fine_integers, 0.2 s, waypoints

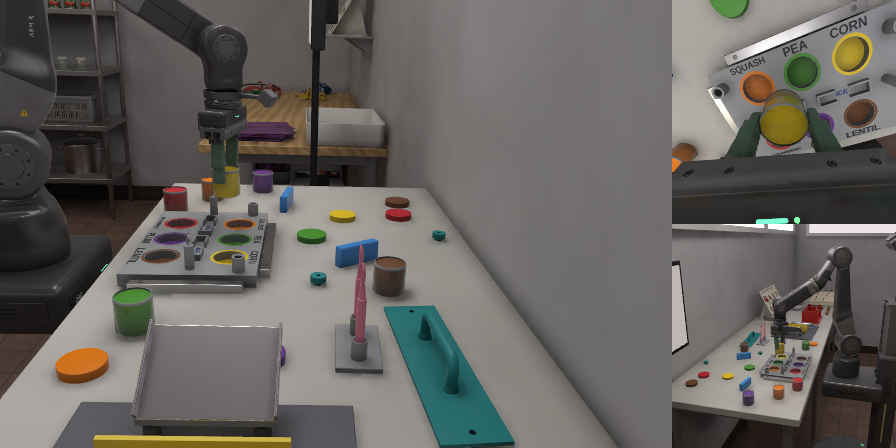R 411 64 1001, 0 1 -100, -25 -97 -1, 51. Base. Camera 558 -971 1268, 6 94 -33, 100 -5 4
41057,6432,100094,-31082,3957,39,5120,0,0,0

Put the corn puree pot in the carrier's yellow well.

41959,1022,99359,-31163,3968,-6,4900,2,-1,0
